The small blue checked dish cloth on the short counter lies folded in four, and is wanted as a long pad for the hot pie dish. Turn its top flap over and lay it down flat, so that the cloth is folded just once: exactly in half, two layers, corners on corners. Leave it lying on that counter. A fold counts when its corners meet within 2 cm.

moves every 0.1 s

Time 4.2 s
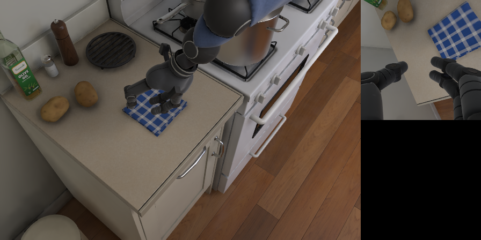C556 R476675381451587506585546525041t500464677i515528678m485528678e610564420

R485520545491504499500t500502499i500497499m500497499
R485519544491504499500t500508497i500491498m500491498
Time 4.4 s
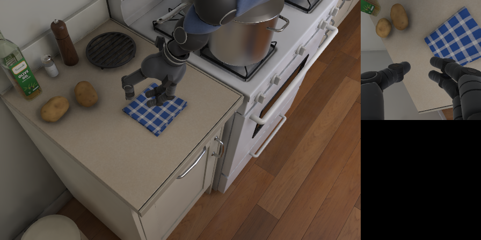C556 R473680391452588502586546519036t500467676i515526678m485526678e611571425

R486519541492504499500t500503500i500499500m500499500e502528512
R489517534493503499500t500509498i500496499m500496499e500523508
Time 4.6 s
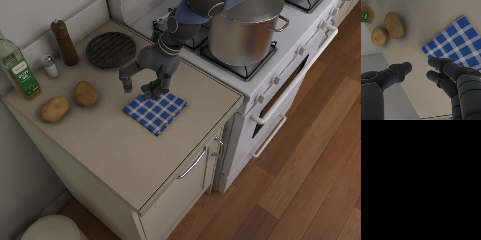C556 R470684400453588497587546514029t500472676i515523677m485523677e612576427

R492511525495502500500t500500501i500504501m500504501e498518505
R495506514497501501500t500499501
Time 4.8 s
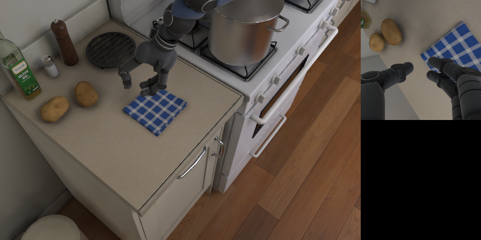C556 R468687405454588494588547511028t500473675i515524677m485524677e612580429

R498501505
R500499499500501500500
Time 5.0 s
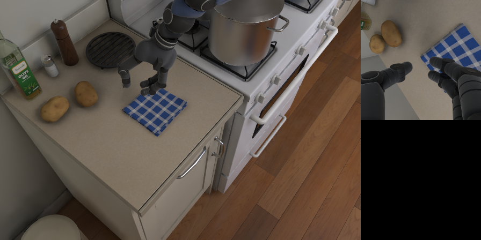C556 R468687406453588494588547511032t500472676i515526678m485526678e612581429

hold
R500499498
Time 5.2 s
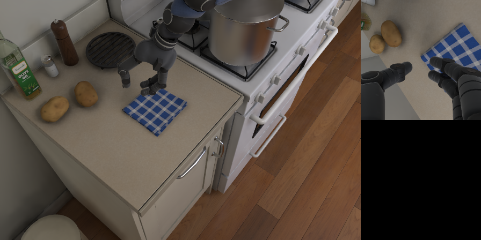C556 R468687405453588494588547510032t500472676i515526678m485526678e612581429

hold
hold
R500498498
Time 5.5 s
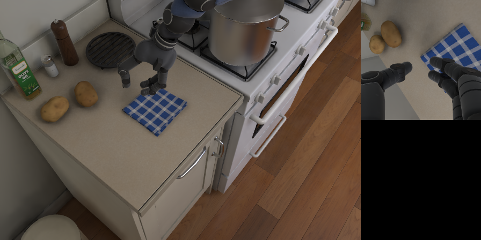C556 R468687406453588494588547510032t500472676i515526678m485526678e612581429

R500497497
hold
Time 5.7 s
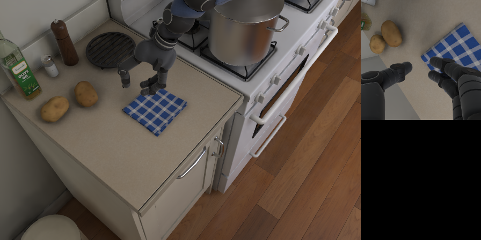C556 R468687405453588494588547510032t500472676i515526678m485526678e612581429

hold
hold
R508506498
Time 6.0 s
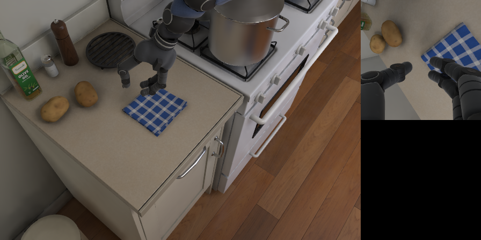C556 R468687405453588494588547510032t500472676i515526678m485526678e612581429

R515514498
R518521498
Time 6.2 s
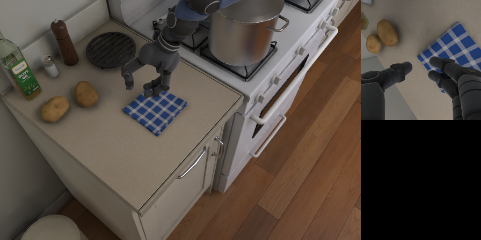C556 R471690405453588495588547510032t500472676i515526678m485526678e614582431

R516525497
R510523497
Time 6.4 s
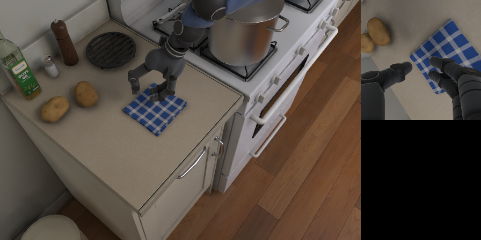C556 R475696405453588494588547510032t500472676i515526678m485526678e616585433

R504518498
R501514499
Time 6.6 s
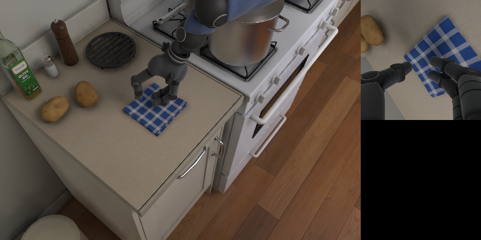C556 R476700405453588494588547510032t500472676i515526678m485526678e616588434

R501511498
R501510498
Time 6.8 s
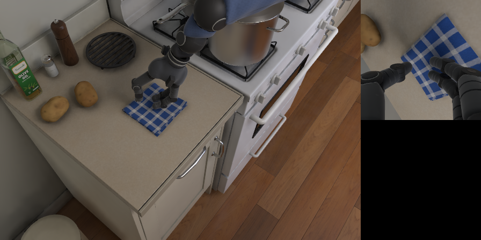C556 R476703404454588494588547510032t500472676i515526678m485526678e616589434

R502509498
R508505493
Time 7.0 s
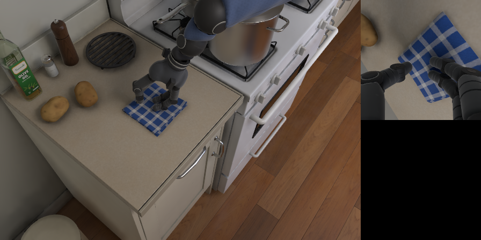C556 R476706404454588494588547510032t500472676i515526678m485526678e615591434

R514500487e505498503
R519498484
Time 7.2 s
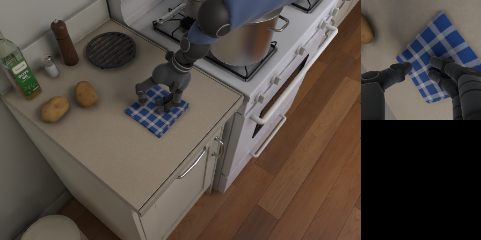C556 R479706402453588494588547510032t500472676i515526678m485526678e617590435

R520498483
R518499484
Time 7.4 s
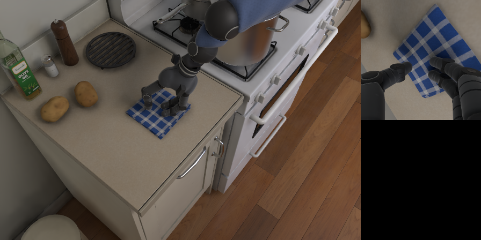C556 R484706398453588495588547510032t500472676i515526678m485526678e620589437

R515499487
R509499492
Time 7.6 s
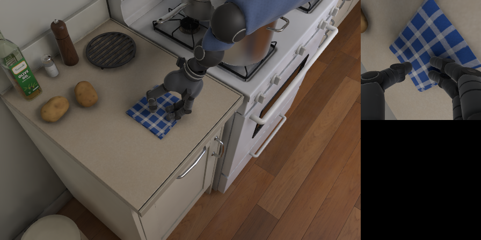C556 R487706396453588495588547510032t500472676i515526678m485526678e621589438

hold
hold
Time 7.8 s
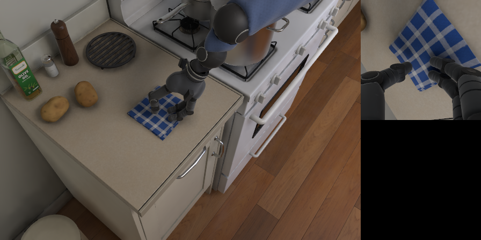C556 R488706395453588494588547510032t500472676i515526678m485526678e622589438

R499499498
R500499498
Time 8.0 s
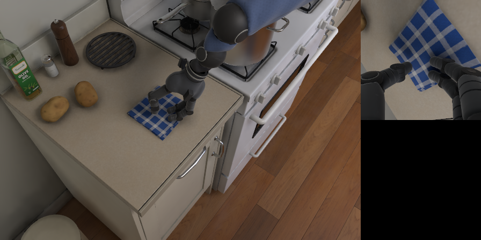C556 R488706395453588494588547510032t500472676i515526678m485526678e621589438

hold
hold
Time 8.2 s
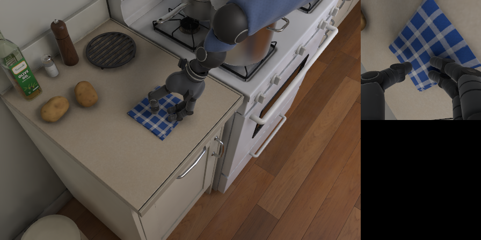C556 R488706395453588494588547510032t500472676i515526678m485526678e621589438

R500501499
R501503498
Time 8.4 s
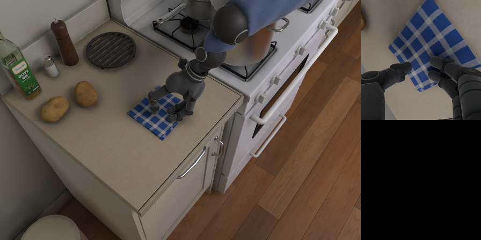C556 R488707395453588494588547510032t500472676i515526678m485525678e621589438

R508503492
R515502487m500502501
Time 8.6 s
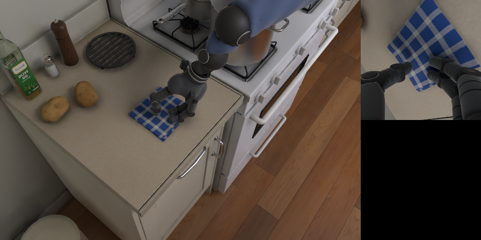C556 R490707394453588494588547510030t500472676i515524677m485524677e622589438

R518501484i500503501
R517501485m500505502e506499503
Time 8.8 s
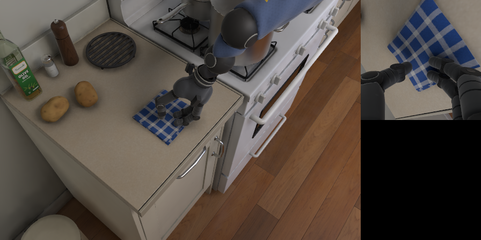C556 R494707390453588494588547510030t500472676i515524677m485523677e624589439

R510501491i500504501
R504501496i500504502m500506502
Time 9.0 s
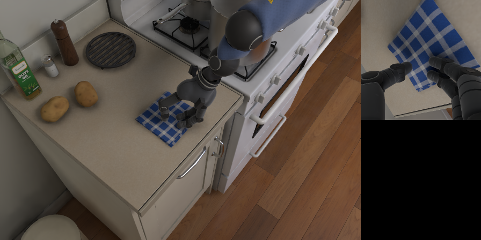C556 R495707389453588495588547510030t500472676i515524677m485524677e624588439

Ri500505502m500506502
Rm500507502
R501500498
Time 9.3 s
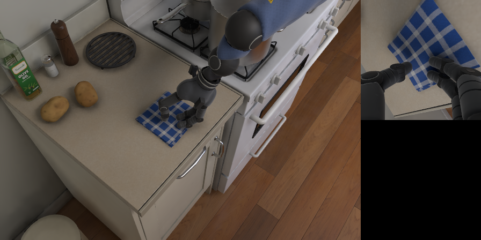C556 R495707389453588494588547510030t500472676i515525678m485524678e625588439

R502491499i500506501m500508502
R506483500500501500500i500506501
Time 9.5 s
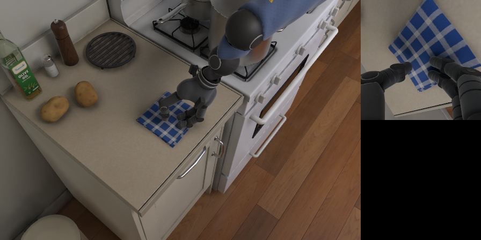C556 R496705389454588494588547510034t500472676i515527679m485528679e625587439

R519483506i500502500m500503500
R532488513i500498499m500497499
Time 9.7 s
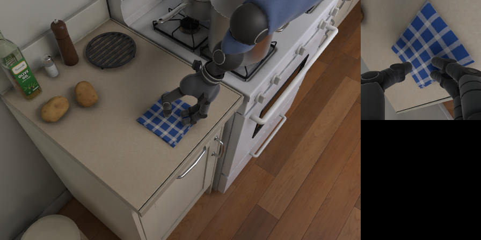C556 R499702391453588495588547510036t500472676i515530679m485531679e629585441

R537493516i500497499m500496499e535497516
R535498514500500500500e532499514
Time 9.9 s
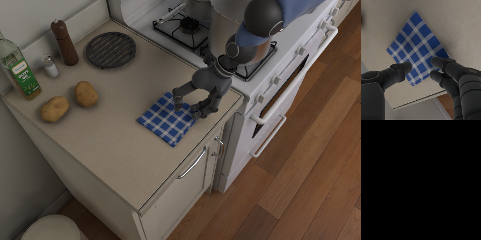C556 R508700395453588495588547510034t500472676i515528678m485529679e638584445

R528504508e525503511
R522509502
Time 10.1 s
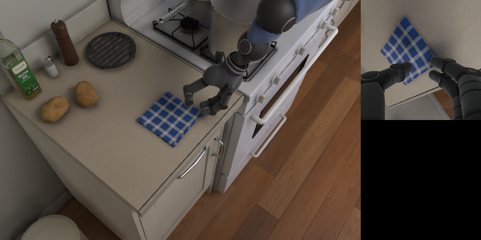C556 R514701397453588495587548509033t500472676i515527678m485528678e643584447

R512513499
R503513499
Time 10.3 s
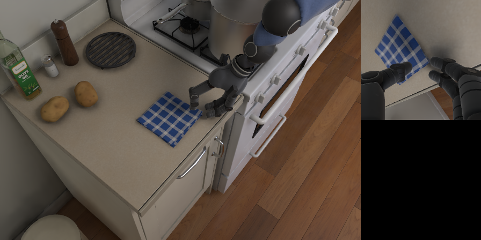C556 R517704397453588495588547509033t500472676i515527678m485527678e645585448

R500508499
hold
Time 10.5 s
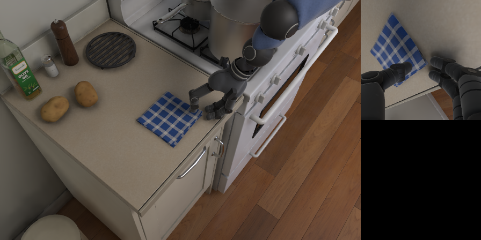C556 R517707397453588495588547509033t500472676i515527678m485527678e645587449

Rm500499500
hold
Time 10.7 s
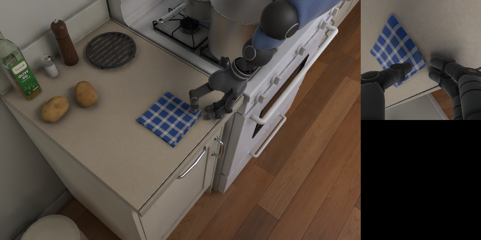C556 R517707397453588495588547509033t500472676i515527678m485527678e645587449

R500499498
hold
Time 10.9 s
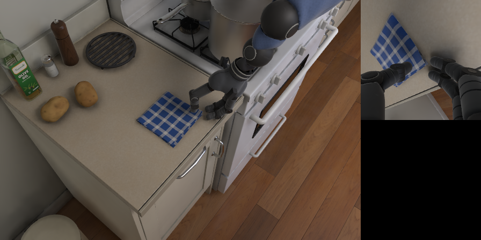C556 R517707397453588495588547510033t500472676i515527678m485527678e645587449

hold
hold
R500498498
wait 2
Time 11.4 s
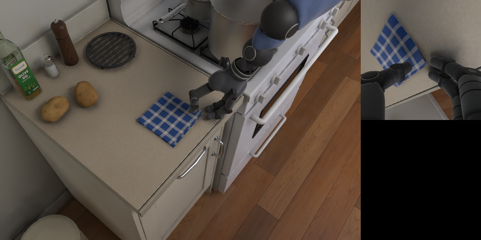C556 R517706397453588495588547509033t500472676i515527678m485526678e645587449

hold
R498499499500499500500
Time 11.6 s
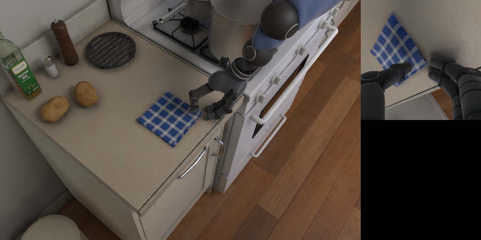C556 R517707397453588495588547510033t500472676i515527678m485526678e645587449

R495499499500497500500
R492499499
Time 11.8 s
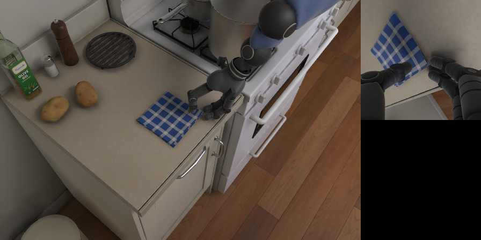C556 R516707397453588494587547512033t500472676i515527678m485526678e644587448

R491499498
R492499497
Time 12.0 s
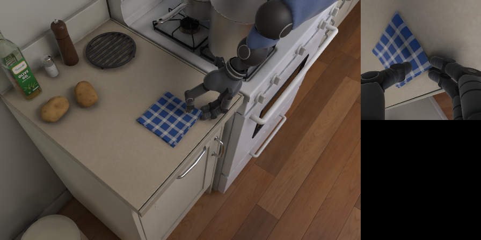C556 R514707397453588493587547512033t500472676i515527678m485526678e643587448

R493498497t500504500i500496500m500495500
R495498498
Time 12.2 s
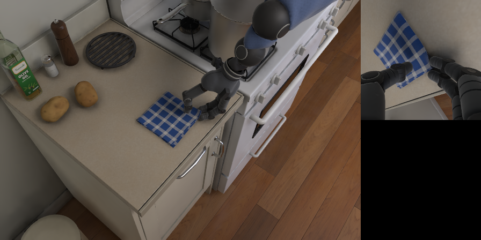C556 R512707397453588493587547512029t500474676i515525678m485524678e641587447

R497499498t500505500i500496500m500494500
R497500498t500504500i500496500m500494500
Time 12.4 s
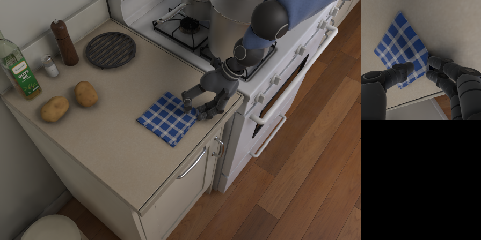C556 R511707396453588494587547512023t500476676i515523678m485521678e641588447

R497500498t500504500i500496500m500494500
R497500498t500504500i500496500m500494499
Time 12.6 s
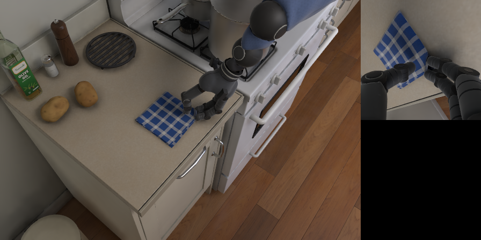C556 R511707396453588494587547512018t500479676i515521678m485517678e640588447

Rt500504500i500496500m500494499
R499499499t500504500i500496500m500495500
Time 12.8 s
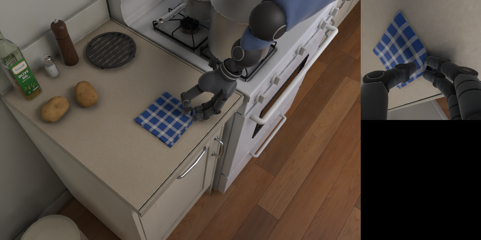C556 R510707396453588494587547512012t500481676i515518678m485514678e640588447

R499500499t500504500i500496500m500496500
R499500498t500504500i500496500m500496500
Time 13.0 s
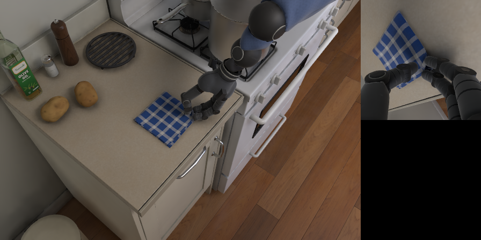C556 R510707396453588493587547512007t500484676i515516678m485512678e639588447

R499499498t500504500i500496500m500495500
R499499499t500504500i500495500m500495500
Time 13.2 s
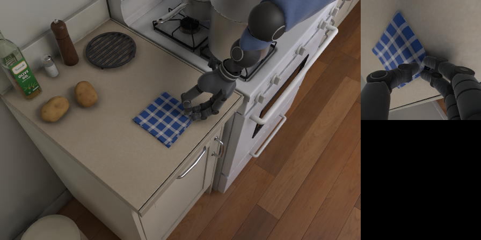C556 R510707396453588494587547512002t500486676i515514678m485509678e639588447

Rt500504500i500495500m500495500
R500499498t500504500i500495500m500495500
